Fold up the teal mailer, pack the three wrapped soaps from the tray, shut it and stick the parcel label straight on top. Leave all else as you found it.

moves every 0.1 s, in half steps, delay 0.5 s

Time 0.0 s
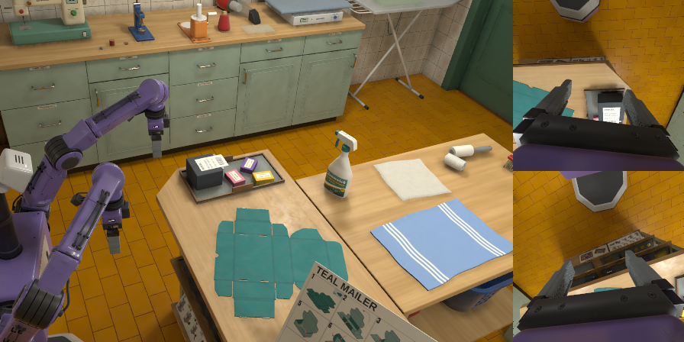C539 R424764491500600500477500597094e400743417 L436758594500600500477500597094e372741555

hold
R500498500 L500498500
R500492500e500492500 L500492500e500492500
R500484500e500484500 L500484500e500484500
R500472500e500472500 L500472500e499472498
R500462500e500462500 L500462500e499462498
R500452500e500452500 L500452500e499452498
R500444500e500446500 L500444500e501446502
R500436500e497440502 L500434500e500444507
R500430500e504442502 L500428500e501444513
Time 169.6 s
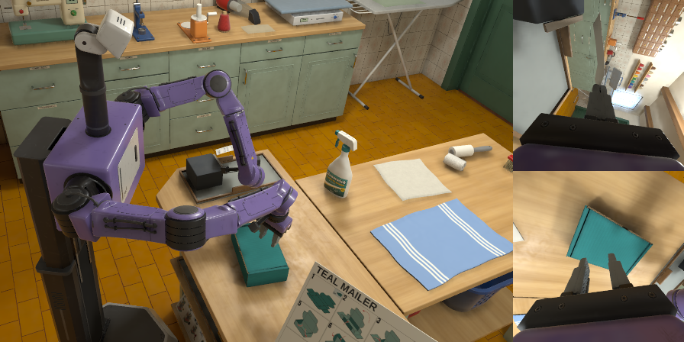C539 R535780515495598517421486559036e478707450 L516783637493520598499402520000e484704617

R522500510506550515500 L594482383481596515500
R522500510505548513500 L576482371480596521500e465458532
R520502511504544511500 L552482362481594527500e462458534
R517502509503536510500 L531480358483592531500e459458533
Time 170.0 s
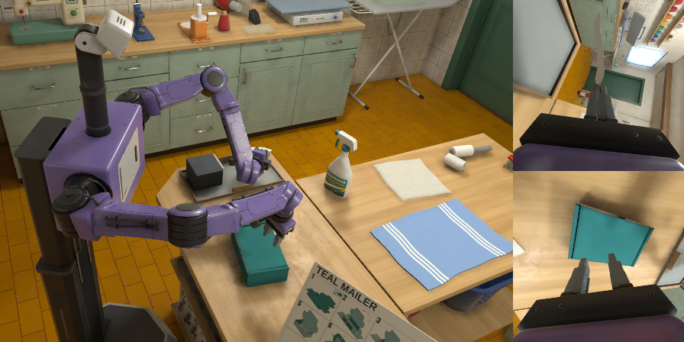C539 R538780517493598521437479574036e479708453 L538782632539526588511404524000e480708628

R511500507504526507500 L509480354485592534500
R506500503 L487480353488592535500e456464532
L468480357492592535500e457466529
R500500500500502500500 L452482359497592532500
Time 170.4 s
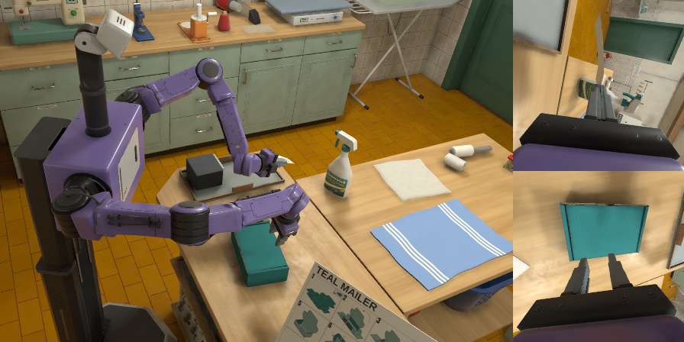C539 R542781519492596526460473588036e480709456 L553780615573539557531408523000e476703633

R500500500 L439484366501594525500
L432490370500596516500
L431496371498596504500
L433504372491594492500e491536528
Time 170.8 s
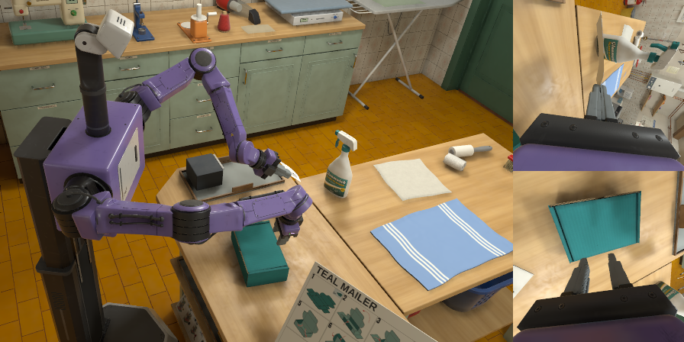C539 R543781520492595529474470592036e480710458 L554777593581556516555417509000e470697638

L435512371482588480500e494598550
L437516379472580472500e489652562
L445518400469566470500e481672559
Re500500500 L454514425467550471500e468674548
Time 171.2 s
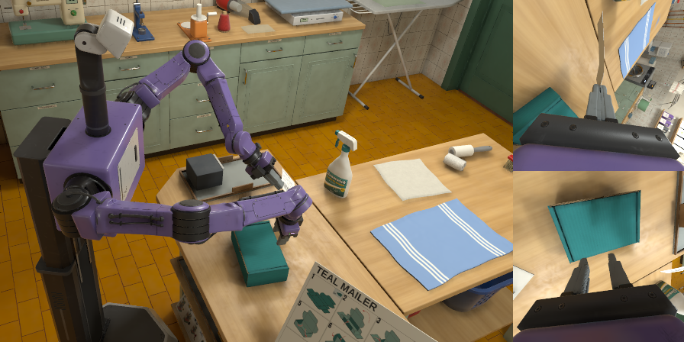C539 R543781520492595529474470592036e480710458 L545775573572566478563425479000e465691640

L461514444468540472500
L463514452467534475500
L459516457463534475500
L454518457459532477500
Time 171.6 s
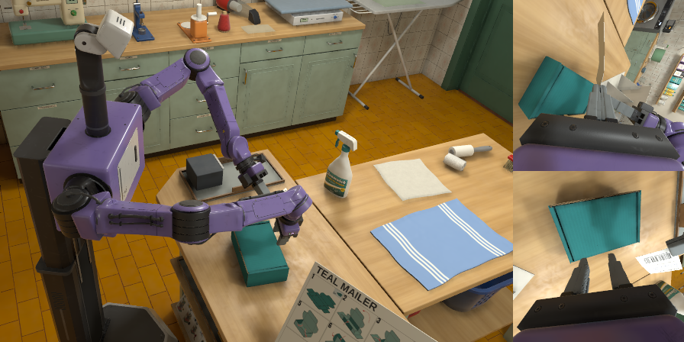C539 R544781520492595529474470592036e480710458 L536777552558556441541417461000e464701645

L450520462455532478500
L450520464455530478500e482584480
L453516470459526480500e497558479
L464512477468520484500e509534479
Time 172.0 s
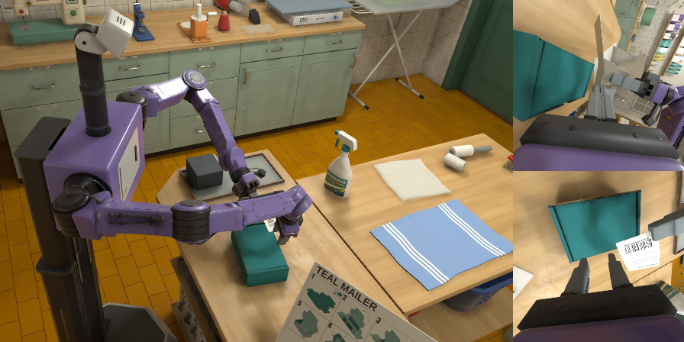C539 R544781520492595529474470592036e480710458 L529780542549537421521407469000e460726651

L478508485479512491500
hold
hold
L497500499499502498500
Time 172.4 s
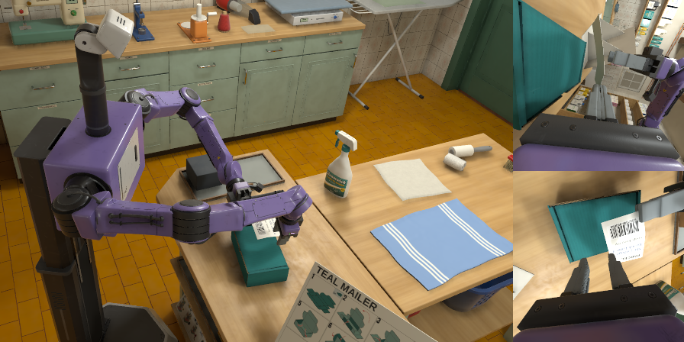C539 R544781520492595529474470592036e480710458 L521783536537513408506401488000e455744650

hold
hold
hold
R498502501 L499506498500502500500
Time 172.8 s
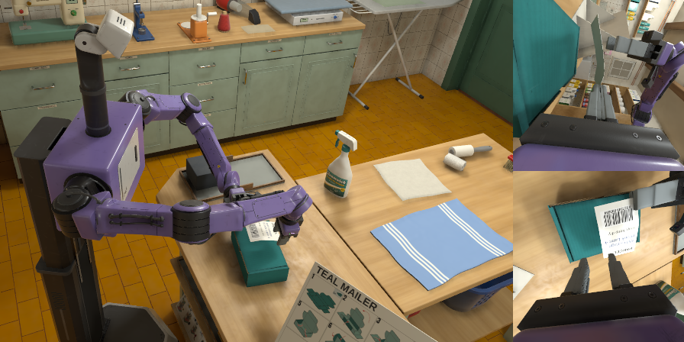C539 R544781520492595529474470592036e480710458 L518784534531501405501400500000e456748647

R499504505497500499500 L497516499500504500500
R494516517489500497500 L496530498500506500500e517496490
R490528531481502495500 L495540499500508500500e523496484
R485540546470502492500 L496542498e525498483
R482550557465502490500 L497538499e519502485
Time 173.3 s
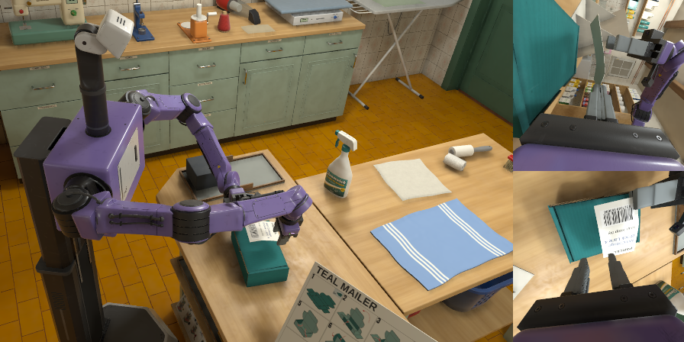C539 R544781520492595529474470592036e480710458 L518784534530500405500400500000e456748647

R480554558464500489500 L497534499500502500500e515504487
R482556552469500490500 L498530501e512504489
R487558537477500492500 L500524500e510502490
R491558524485500495500 L500520500e509500492
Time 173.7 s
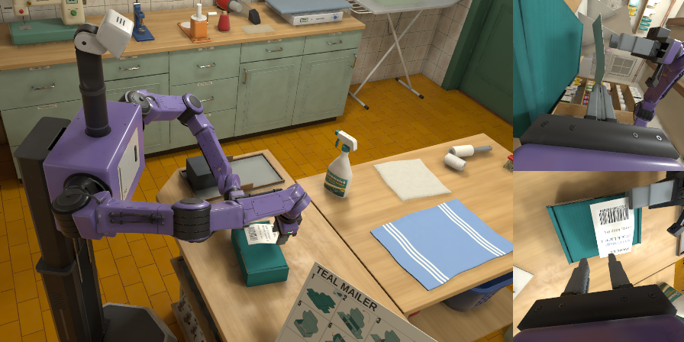C539 R543783521493597525474474593036e481709460 L517788533527500404500400500000e458748646

R497552511 Le509498492
R499544505 L500508500
R499534503
R500526500
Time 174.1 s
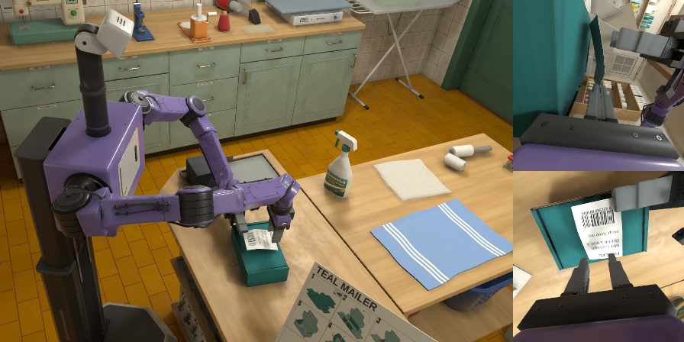C539 R540791530498600507474493596036e481710474 L517793533526500403500400500000e461748644

hold
R500510500 L499500498
hold
hold
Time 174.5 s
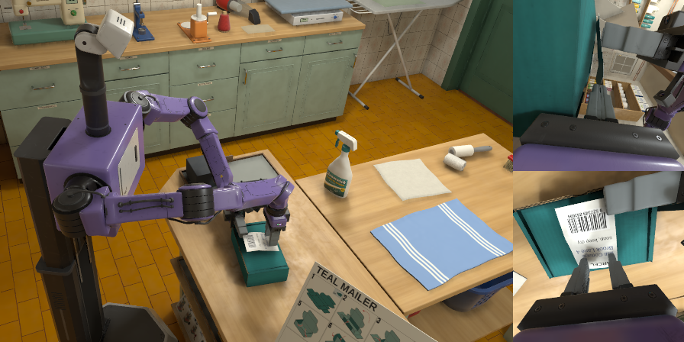C539 R539799533500600500474500596036e481715480 L517796533526500403500400500000e462748642

L499498498500502500510
R500506500
hold
hold
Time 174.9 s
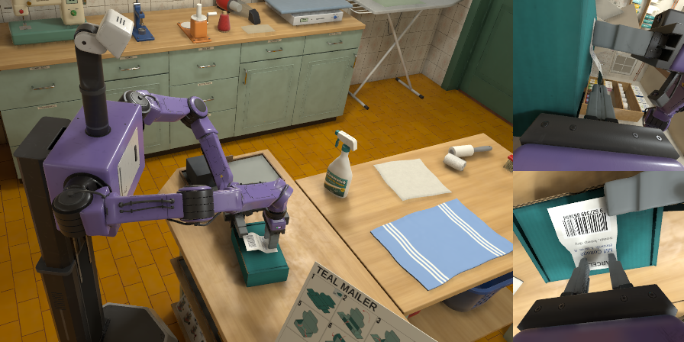C539 R539802533500600500474500596036e481716481 L517796533526500403500400500000e462748642

hold
L501500502
L500500507e504490502
L494498522e502478511
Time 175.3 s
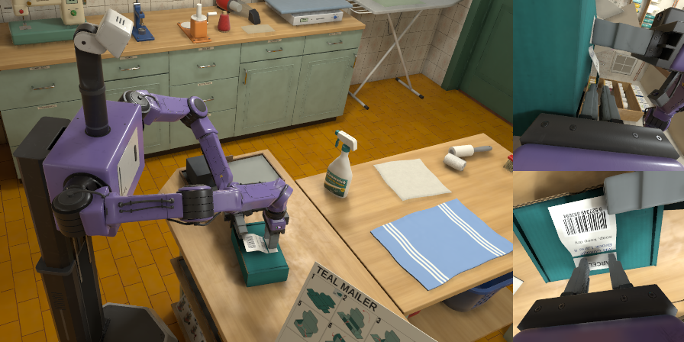C539 R539802533500600500474500596036e481716481 L516796533525500403500400500010e462748642

R499504498 L492492539e496464521
R496494498 L489474553503498501500e489444534
R491486496 L487454561508500502500e480420546
R474482492 L482434573522500506500e466392557
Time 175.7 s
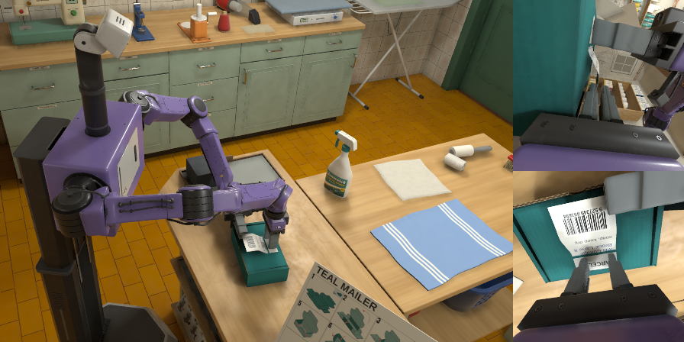C539 R539802533501600500474500596036e481716481 L516796533525500403500400500010e462748642

R458480487 L476422583535502510500e441374566
R454490487 L476426578538500510500e434382558
R459500489e500478468 L478438566535500510500e445394541
R470510492e501492481 L484454553531500510500e462400522
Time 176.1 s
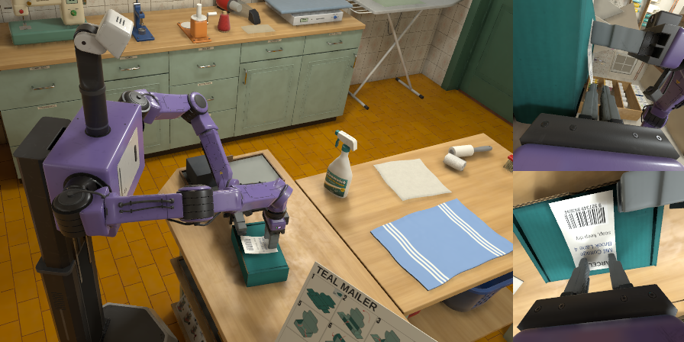C539 R539802533500600500474500596036e481716481 L515795538525501403500400499010e462743645

R480516493 L489464545527500507500e473400509
R488518495 L495474535522500506500e482418501
R494518497 L496482525e491442496
R496510500 L496490514508500502500e497466495
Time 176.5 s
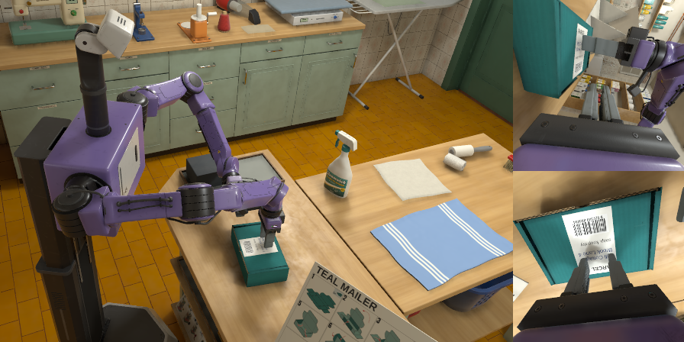C539 R535799532500600500474500596036e481710476 L512784550525516404504401485010e455726654

R496498500 Le497484499
R486486496
R473480493
R455482486
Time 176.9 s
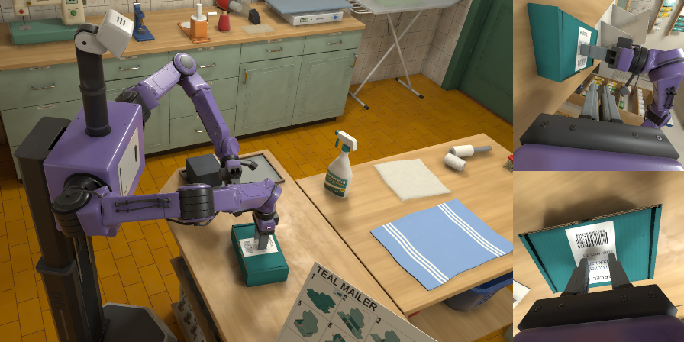C539 R531801531500600500474500596036e481709474 L510778558525531408508405470010e449712657

R443494485
R450510485
R467520491
R484524496e502510496
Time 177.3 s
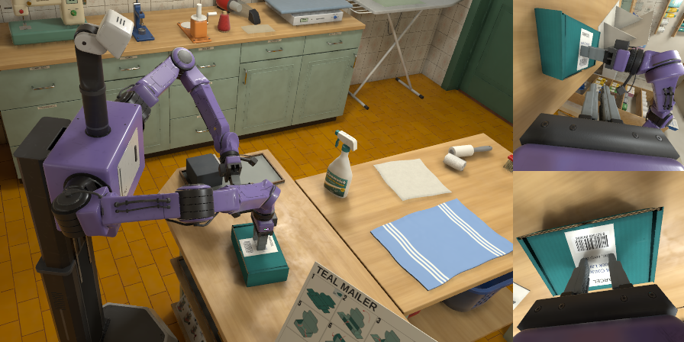C539 R530802531500600500474500596036e481709473 L510776559524534409509406467010e449708657

R495516499e502512496
R497500499
R499488498
R499478498 L500500500
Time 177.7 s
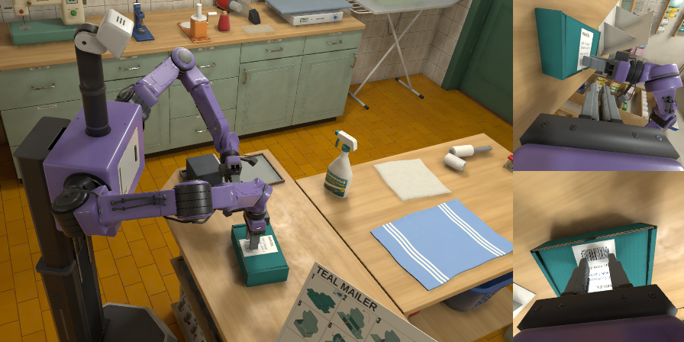C539 R522800529501600500474500596036e480703469 L510776559524534409509406467010e449708657

R500474500
R500480500
hold
hold
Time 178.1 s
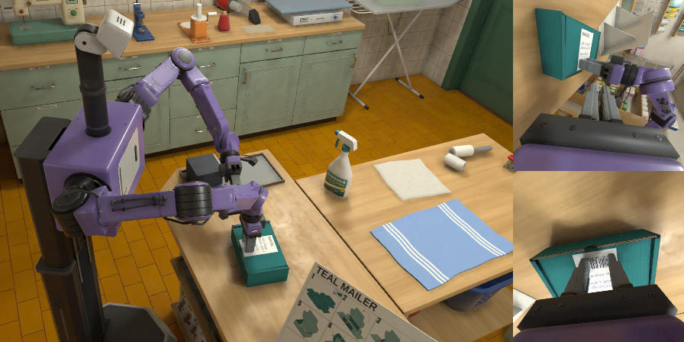C539 R520803528500600500474500596036e480704469 L510776559524534409509406467010e449708657

hold
R500496500500500500524 L500500500500500500540
R500484496 L500500500500500500540
R502466487503500501500 L500500500500500500540
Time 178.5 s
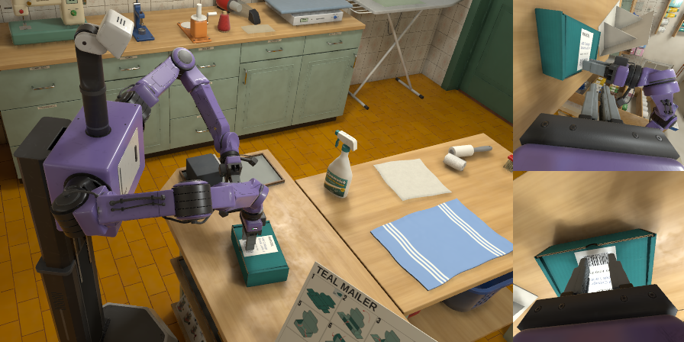C539 R520799528500600500474500596036e480702468 L510777559524534409509406467010e449708657

R506438466505500501500 L500500500500500500517
R509414444509500504500e479460424
R510400421514500504500e472458399
R510396409515500505500e464464389
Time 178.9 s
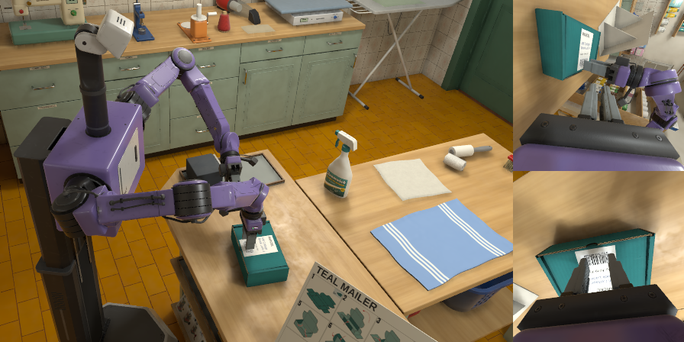C539 R520799528500600500474500596050e479701468 L510777559524534409509406467027e449708657

R509408416515500505500
R508428433512500505500
R505456460
hold
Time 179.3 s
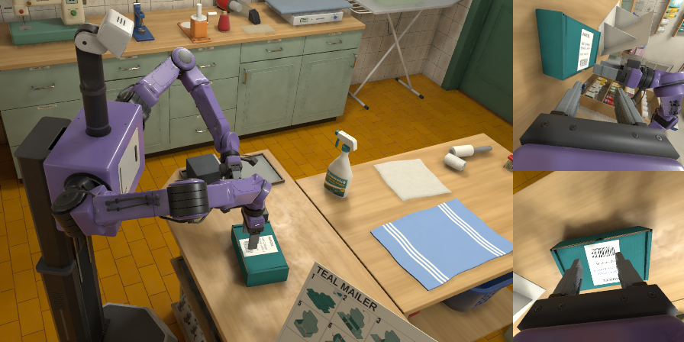C539 R521789523499600503474497596060e478697463 L510777560524534409509406467059e449708657

hold
hold
hold
hold
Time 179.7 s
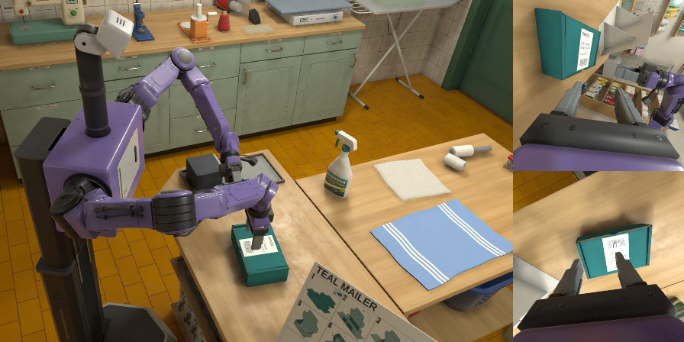C539 R523776510497599511474489596060e472692447 L510776559524534409509406467059e449708657

hold
hold
hold
hold
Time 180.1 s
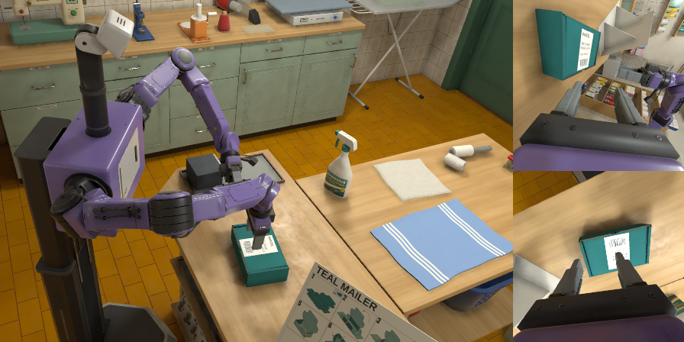C539 R523774509497599512474488596060e471691444 L510777559524534409509406467059e449708657

hold
hold
hold
hold
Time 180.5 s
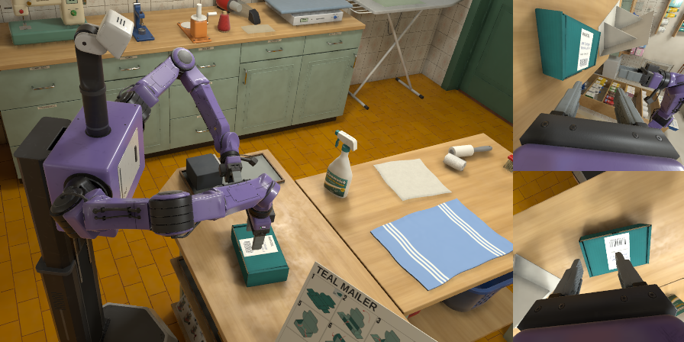C539 R523774509497599512474488596060e471691445 L510777559524534409509406467059e449708657

hold
hold
hold
hold
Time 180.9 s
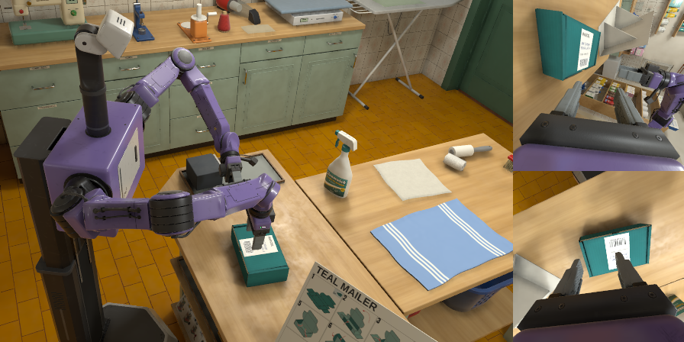C539 R523774509497599512474488596060e471691445 L510777559524534409509406467059e449708657

done
